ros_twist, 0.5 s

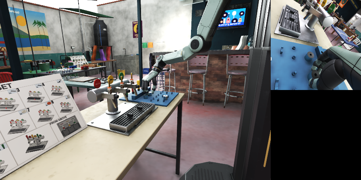R 531 -197 821, 0 0 -100, 74 67 0, 23, tips 20 34 149, 31 76 150, 8 77 150, -14 49 74. Base. Camera 261 948 1149, 31 -92 -25, -95 -31 -4

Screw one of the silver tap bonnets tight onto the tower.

twist: {linear: {x: 0.002, y: 0.010, z: 0.046}, angular: {x: 0.00, y: 0.00, z: 0.03}}
gripper: {position: 0.008}
thumb: {thumb_x: 0.000, thumb_y: 0.000, thumb_z: 0.000}
index: {index_x: 0.000, index_y: 0.000, index_z: 0.000}
middle: {middle_x: 0.000, middle_y: 0.000, middle_z: 0.000}
ring: {ring_x: 0.000, ring_y: 0.004, ring_z: -0.008}
cmd_vel: {linear: {x: 0.000, y: 0.000}, angular: {z: 0.000}}
